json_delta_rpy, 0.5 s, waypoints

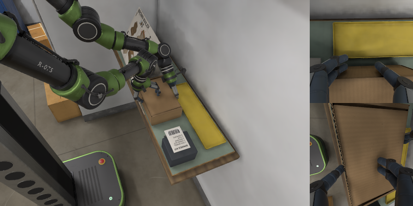R 494 80 95, 36 0 -93, 93 0 36, 73, tips 0 -46 146, 12 44 147, -12 44 147. L 638 82 79, 29 -3 -96, -12 -99 0, 60, tips 0 39 145, 12 -38 147, -12 -38 147. Base. Camera 250 -566 885, 25 58 -77, 93 -37 2

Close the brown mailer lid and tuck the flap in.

{"right": {"position": {"x": -4.5, "y": -0.1, "z": 1.7}, "rotation": {"roll": 0.2, "pitch": -0.7, "yaw": 0.0}, "grip": 0.48, "thumb": {"thumb_x": 0.0, "thumb_y": 1.8, "thumb_z": 0.2}, "index": {"index_x": 0.0, "index_y": -10.0, "index_z": 0.0}, "middle": {"middle_x": 0.0, "middle_y": -10.0, "middle_z": 0.0}}, "left": {"position": {"x": 7.3, "y": 0.5, "z": 6.6}, "rotation": {"roll": 0.0, "pitch": 0.1, "yaw": -0.4}, "thumb": {"thumb_x": 0.0, "thumb_y": 0.6, "thumb_z": -0.1}, "index": {"index_x": 0.0, "index_y": -0.3, "index_z": 0.0}, "middle": {"middle_x": 0.0, "middle_y": 0.4, "middle_z": -0.6}}, "base": {"forward": 0.1, "left": 0.0, "turn_left": 0.0}}
